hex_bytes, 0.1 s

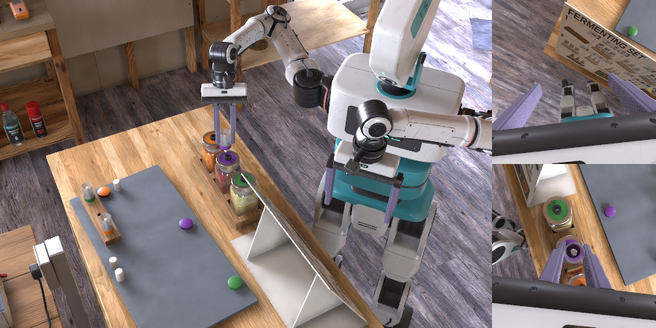R -71 1154 1316, 0 94 -34, -100 -1 -3, 33. L 247 999 901, 0 100 0, -91 0 41, 128. Base. Camera 1374, -1 69 72, 100 1 0

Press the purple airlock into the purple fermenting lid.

7FB7F8801800800800FFB800800800800800800000800800800
